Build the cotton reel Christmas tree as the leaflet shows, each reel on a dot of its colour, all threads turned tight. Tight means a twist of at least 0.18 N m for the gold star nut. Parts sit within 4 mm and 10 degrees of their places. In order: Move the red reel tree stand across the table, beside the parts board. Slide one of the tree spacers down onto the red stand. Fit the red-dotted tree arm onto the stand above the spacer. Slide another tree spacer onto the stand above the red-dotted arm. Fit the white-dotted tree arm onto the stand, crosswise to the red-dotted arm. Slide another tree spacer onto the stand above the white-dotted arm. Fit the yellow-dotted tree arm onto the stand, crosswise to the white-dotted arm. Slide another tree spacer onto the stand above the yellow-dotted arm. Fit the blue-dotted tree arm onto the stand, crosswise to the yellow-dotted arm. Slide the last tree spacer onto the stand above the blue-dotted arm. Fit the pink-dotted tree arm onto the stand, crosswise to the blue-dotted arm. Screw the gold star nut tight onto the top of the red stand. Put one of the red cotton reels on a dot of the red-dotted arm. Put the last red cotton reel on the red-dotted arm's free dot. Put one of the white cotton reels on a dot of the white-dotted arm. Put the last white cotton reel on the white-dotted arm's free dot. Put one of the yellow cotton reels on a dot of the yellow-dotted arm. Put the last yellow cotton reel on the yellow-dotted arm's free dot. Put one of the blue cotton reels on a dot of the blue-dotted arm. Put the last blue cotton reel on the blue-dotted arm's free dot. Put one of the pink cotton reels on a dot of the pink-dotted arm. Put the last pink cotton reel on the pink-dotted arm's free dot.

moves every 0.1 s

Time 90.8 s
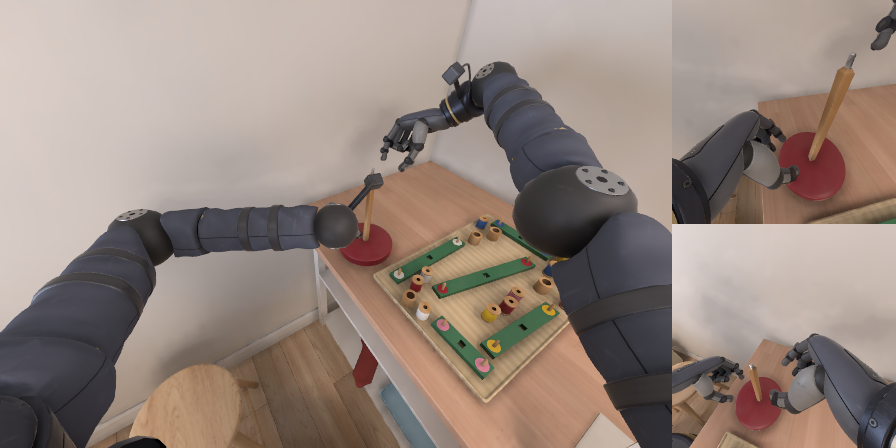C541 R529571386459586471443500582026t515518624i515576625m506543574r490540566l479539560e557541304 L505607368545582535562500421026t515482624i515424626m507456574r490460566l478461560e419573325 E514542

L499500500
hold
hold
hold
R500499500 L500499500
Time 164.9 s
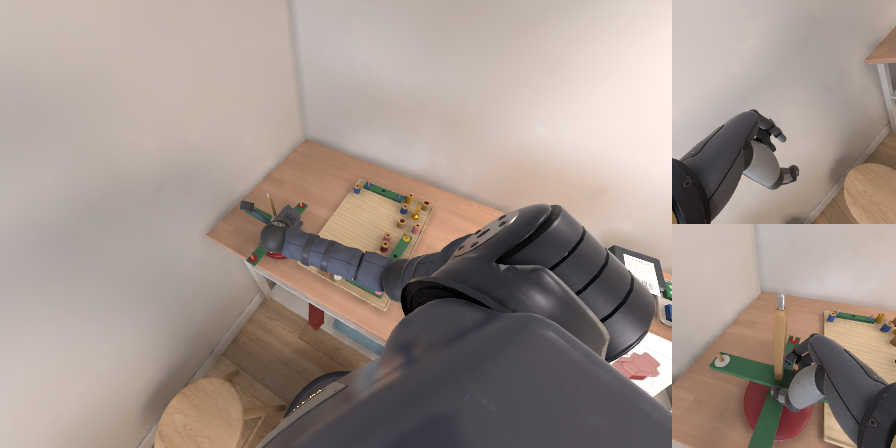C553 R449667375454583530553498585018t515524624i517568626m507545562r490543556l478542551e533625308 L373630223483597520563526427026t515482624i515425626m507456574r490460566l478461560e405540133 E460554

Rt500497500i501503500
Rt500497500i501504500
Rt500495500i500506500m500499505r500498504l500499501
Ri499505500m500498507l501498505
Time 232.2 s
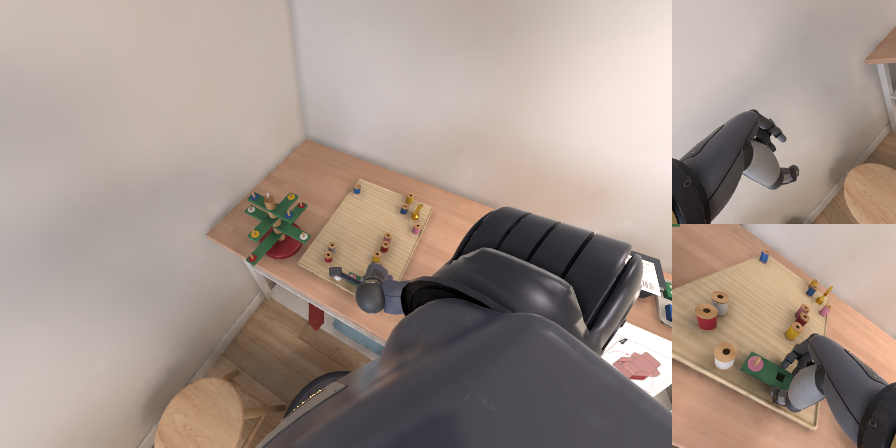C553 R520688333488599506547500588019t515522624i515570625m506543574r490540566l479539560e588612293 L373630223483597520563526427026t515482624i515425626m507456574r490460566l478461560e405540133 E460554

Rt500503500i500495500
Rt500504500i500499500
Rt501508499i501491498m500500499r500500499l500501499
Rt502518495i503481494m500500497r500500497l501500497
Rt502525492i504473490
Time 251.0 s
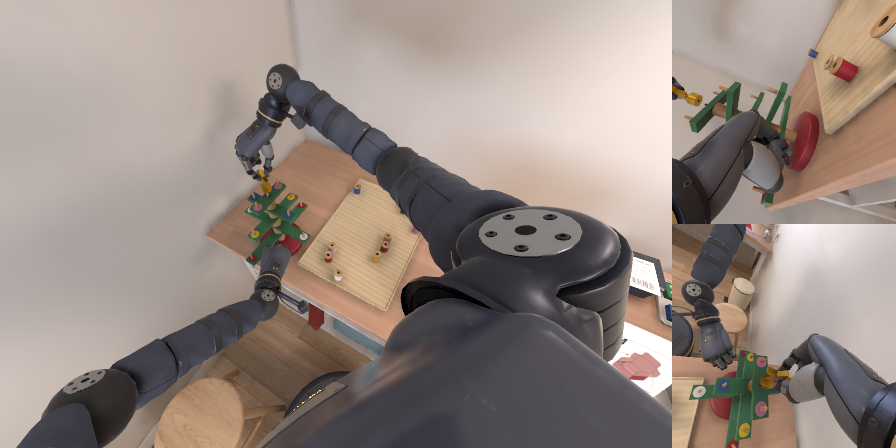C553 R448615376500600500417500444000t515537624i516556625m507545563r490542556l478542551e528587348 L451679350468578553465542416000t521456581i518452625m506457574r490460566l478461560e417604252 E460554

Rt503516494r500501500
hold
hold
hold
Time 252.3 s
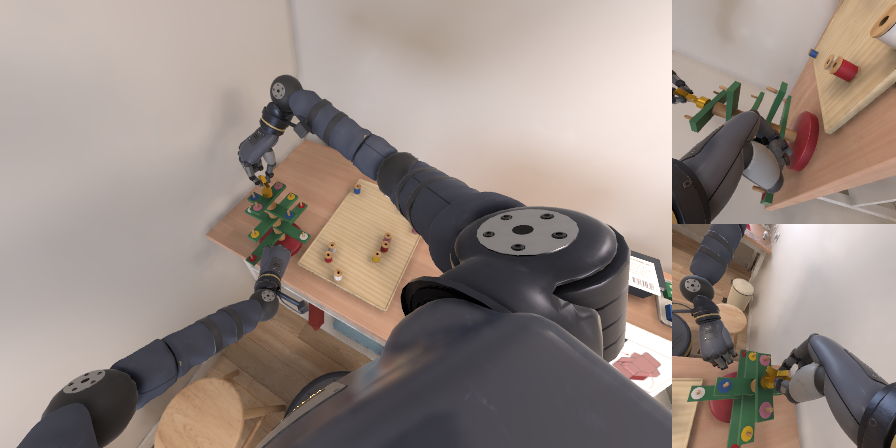C553 R448621375498600498417498445000t515537624i516557625m507545563r490543556l478542551e528589346 L451679350468579553465542416000t521456581i518452625m506457574r490460566l478461560e417604252 E460554

R500501500500510500500
R501499500500526500500
R502499499500542499500
R502499499500549500500
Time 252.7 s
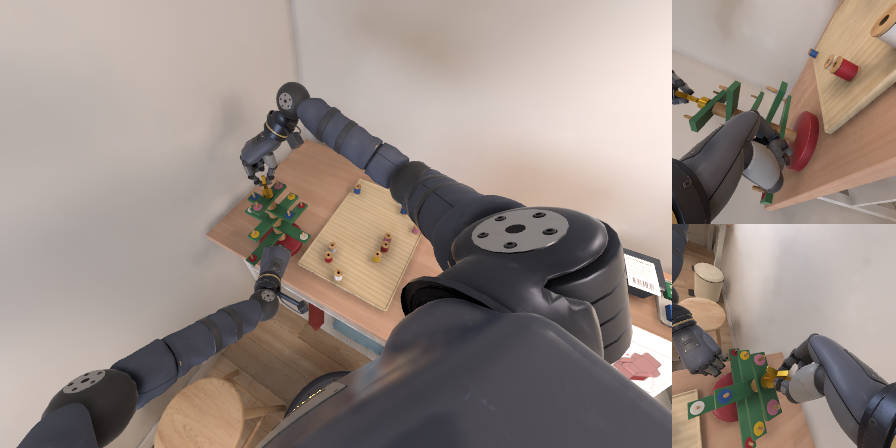C553 R449621375499600499402499480000t515537624i516557625m507545563r490543556l478542551e537593344 L451679350468579553465542416000t521456581i518452625m506457574r490460566l478461560e417604252 E460554

R501499499500547501500
R499499499500529501500
R499499500500510500500
R499500500
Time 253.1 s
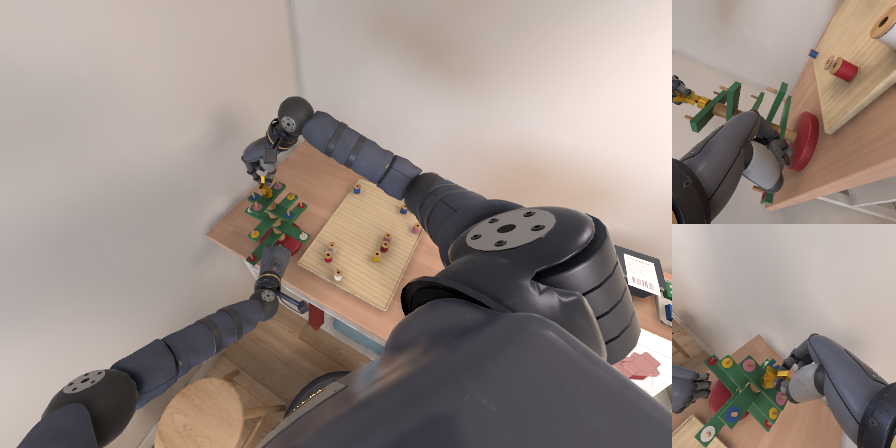C553 R448621376497600500403497525000t515537624i516557625m507545563r490543556l478542551e543597342 L451679350468578553465542416000t521456581i518452625m506457574r490460566l478461560e417604252 E460554

hold
hold
hold
R500500499
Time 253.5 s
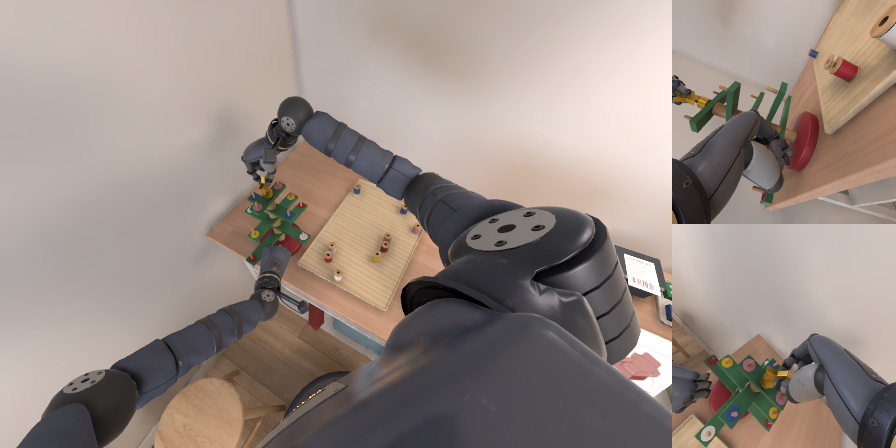C553 R448621376498600500403498525000t515537624i516557625m507545563r490543556l478542551e543597342 L451679350468579553465542416000t521456581i518452625m506457574r490460566l478461560e417604252 E460554

R500500498
hold
hold
hold
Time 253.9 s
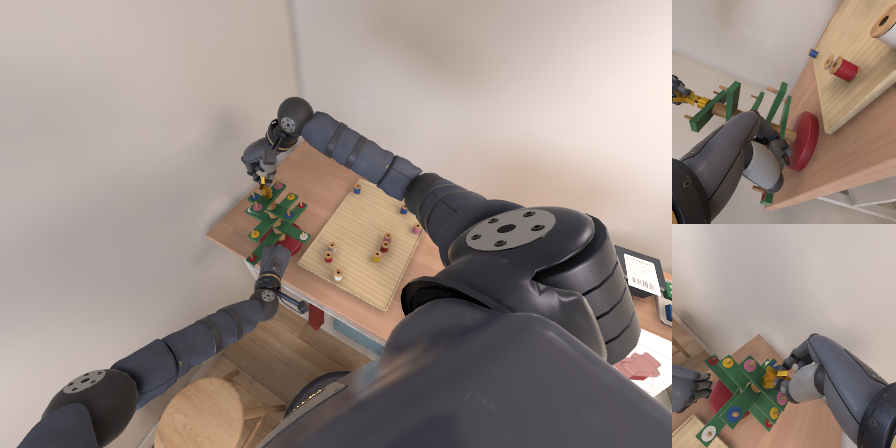C553 R449621375498600500403498525000t515537624i516557625m507545563r490543556l478542551e543597342 L451679350468579553465542416000t521456581i518452625m506457574r490460566l478461560e417604252 E460554

Rt501508498i501493498 L500502506e507504499
Rt500501500i500499500 L499504513e514508500
R502499499t500499500i500501500 L499506516e518509501
R505499499499500499500t500497500i500502500 L498506516e520508502
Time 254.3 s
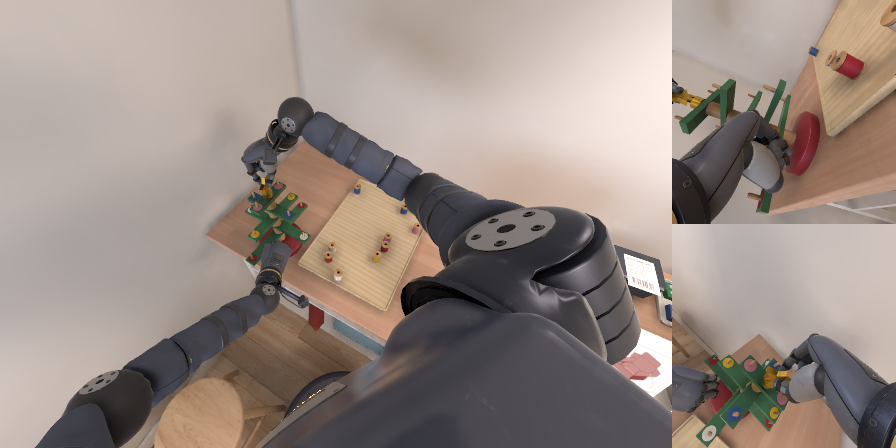C553 R449621375498600500403498525001t515536624i516558625m507545563r490543556l478542551e543597342 L451681355468579553465542416000t521456581i518452625m506457574r490460566l478461560e423607252 E460554

R507499502499499498500t500497499i499503499 L499507512e520506502
R508498505t500492500i499508500m500500502r500499502l500499501 L500509507e518505502
R510499508500498499500t500484500i499519499m500498507r500497503l501498505 L500508504e514505501
R513500510t500483501i500519500m500499504r500498506l500499503 L500506501e509505499
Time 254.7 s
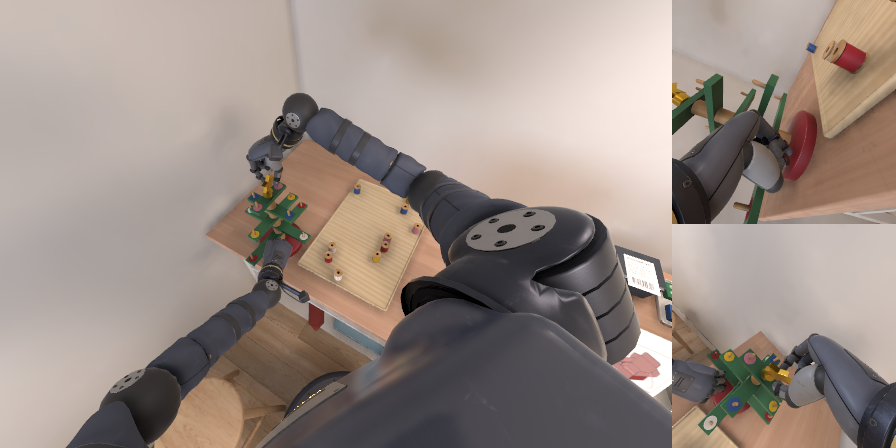C553 R452620377500600499403500523013t515528624i515567625m507545565r490542558l478541552e545596342 L450684359468579553465542416000t521456581i518452625m506457574r490460566l478461560e430610253 E460554

R517500506500497500500i500512500m499499507r500499504l501499506 L500505500e507504498
R519500499500496500500t500494500i500503500m499500506r500500503l500499504 L500505500e507503499
R517500491500497500500r500500502 L500505499e507503499
R513501486500497500500i500495501r500500502 L499507499e507503499
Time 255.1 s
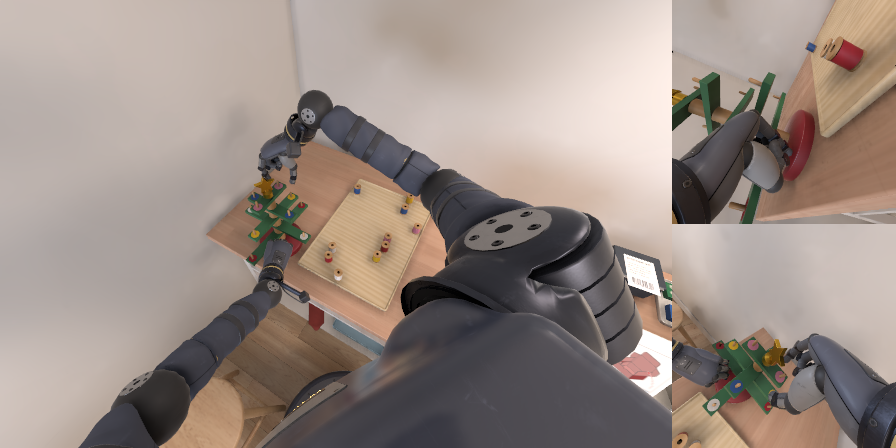C553 R460620377500600500402500519032t515516624i514582625m506544573r490540562l478539558e552595342 L450686359468578553465543417000t521456581i517452624m506457574r490460566l478461560e433611253 E460554

R505501483500496500500r500500502l501500501
R496501483500496500500i501495500r500500502l501500501 L499507499
R487502487499497500500r500500502
R481501493499497500500r500500502
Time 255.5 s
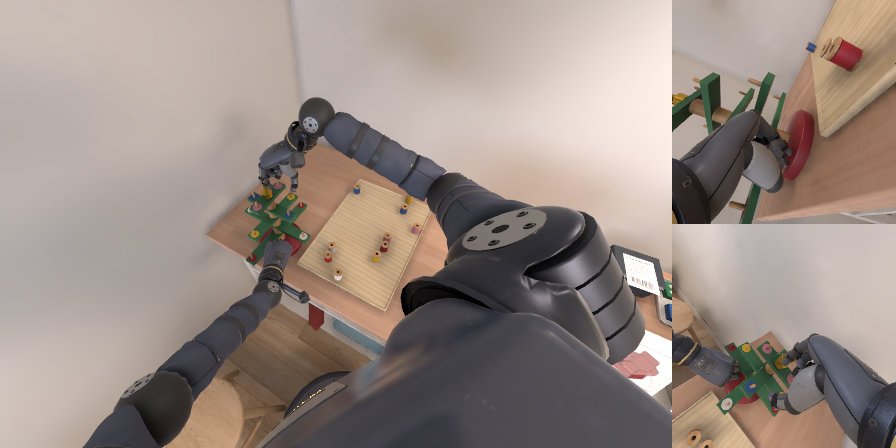C553 R459620370500600500401500514029t515515624i515575625m506544574r490540565l479539559e553596341 L450686360468578554465543417000t521456581i517452625m506457574r490460566l478461560e433612253 E460554

R479500502500496499500
R481501510500496500500i500502500
R487501518500497500500i500504501 Li500501500
R493501522500497500500i500505501
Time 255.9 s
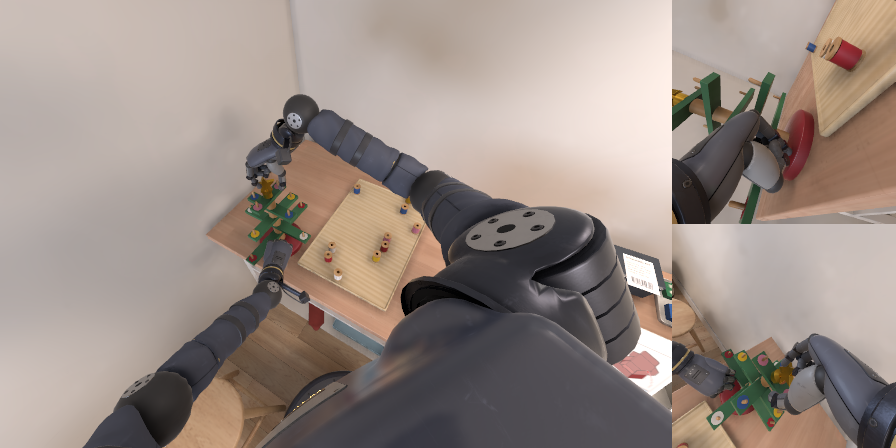C553 R452620373500600500400500508029t515515624i516575625m506544574r490540566l479539559e545596343 L450686360468578554465543417000t521456581i517452625m506457574r490460566l478461560e433612253 E460554

R502501523500497500500i499505501
R510501521500497500500i499504500
R517502515500497500500
R520502507500497500500i499499499
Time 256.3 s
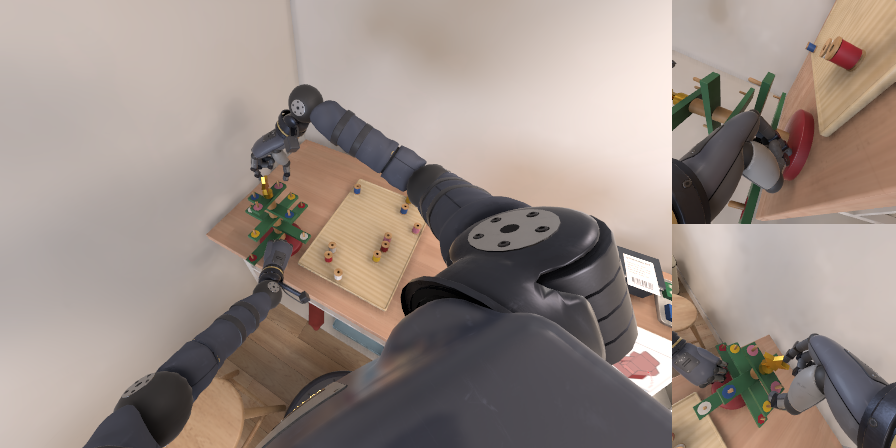C553 R454620380500600500400500503032t515515624i516582626m506544574r490540566l479539559e545594345 L450686360468578554465543417000t521456581i517452625m506457574r490460566l478461560e434612253 E460554

R519502498500497500500
R516501490500497500500i499495500
R508501484499497500500i500494500
R499501483499497500500i501494500
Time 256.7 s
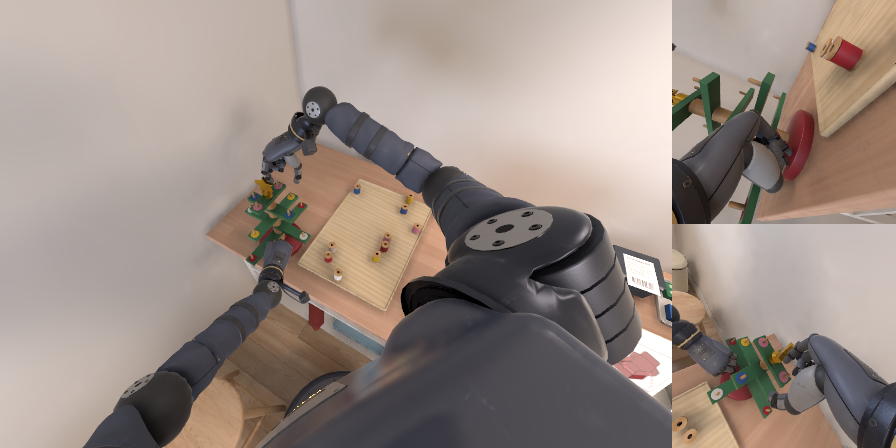C553 R461620376500600500400500498032t515515624i513580625m506544574r490540566l479539559e551594343 L450686359468578554465543417000t521456580i517453624m506457574r490460566l478461560e433612253 E460554

R490501485499496500500
R483501490500496500500i501498500
R480501498500496500500i501500500
R480501506500497500500
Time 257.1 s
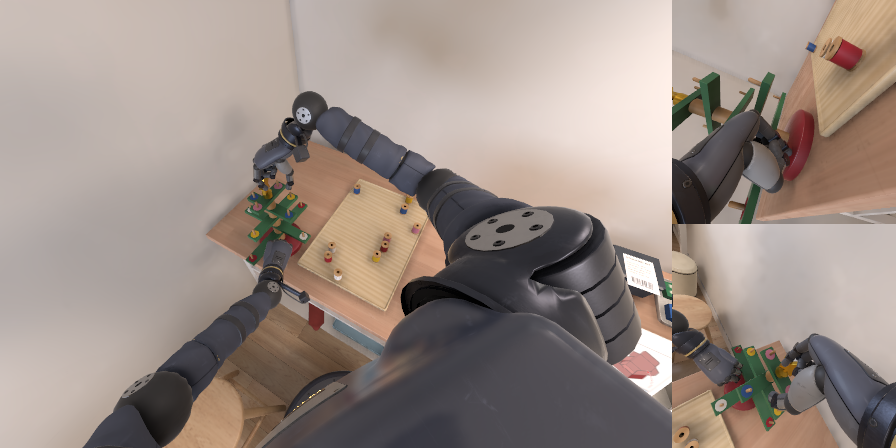C553 R456620371500600500400500493029t515515624i515574625m506544574r490540566l479539559e547595343 L450686360468578554465543417000t521456580i517452624m506457574r490460566l478461560e433612253 E460554

R484501514499497500500i500503500
R490501520500497500500i500504501
R498502523500497500500i499505501
R506502523500497500500i499505501
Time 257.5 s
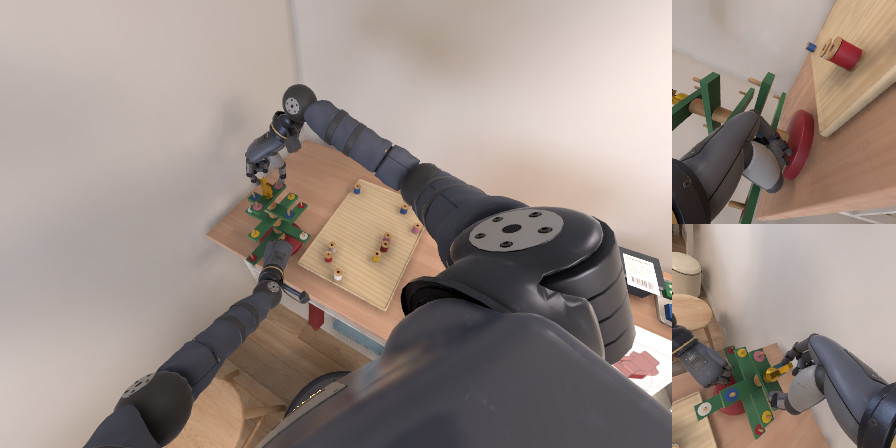C553 R452620378500600500401500488030t515515624i516578626m506544574r490540566l479539559e540593346 L450686360468578554465543417000t521456580i517452625m506457574r490460566l478461560e433612253 E460554

R514502517500497500500i499502500
R519501510500497500500
R520501501500497500500
R518501494500497500500i500495499
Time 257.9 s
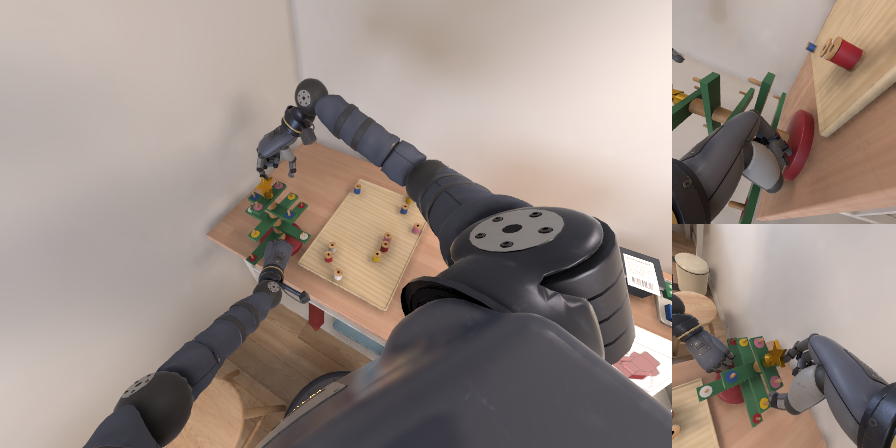C553 R458620381500600500401500483033t515515624i514584626m506544574r490540566l479539559e544592346 L450686359468578554465543417000t521456580i517452624m506457574r490460566l478461560e433612253 E460554

R511502487500496500500i500494499 Li500499500
R503502482500496499500i501494499
R493501483499497499500i501496500
R486501487499497500500 Li499498501
